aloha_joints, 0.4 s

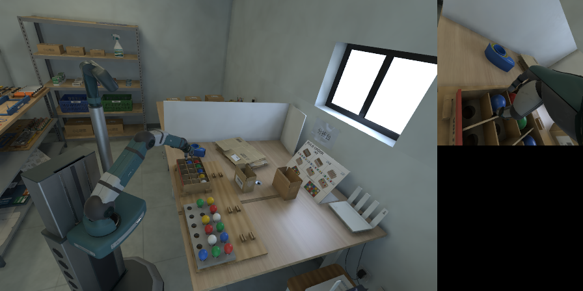R joints -86 50 74 15 2, 97 726 868, -1 7 -100, 10 99 7, 31, tips 15 14 124, 14 77 125, 7 45 63. Torso joints 559. Base. Camera 692 -426 1761, -27 82 -51, 93 37 10
[-1.498, 0.868, 1.293, 0.265, 0.030, 0.33, 0.015, 0.014, 0.124, 0.014, 0.077, 0.125, 0.007, 0.045, 0.063, 0.559, 0.000, 0.000, 0.000]

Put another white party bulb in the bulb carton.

[-1.498, 0.848, 1.287, 0.292, 0.030, 0.31, 0.015, 0.015, 0.124, 0.015, 0.077, 0.125, 0.007, 0.044, 0.073, 0.559, 0.000, 0.000, 0.000]
